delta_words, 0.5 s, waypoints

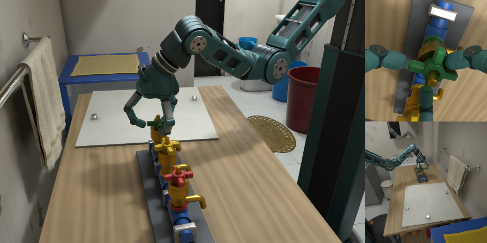R -63 386 708, -6 100 -1, 100 6 -3, 48, tips 0 -33 137, 28 16 138, -27 16 137. Base. Camera 504, 0 46 89, 100 0 0

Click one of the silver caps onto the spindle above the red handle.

R left 13 up 48 away 21 cw 2 open 22t500488515i512507515m487507515 B500500500
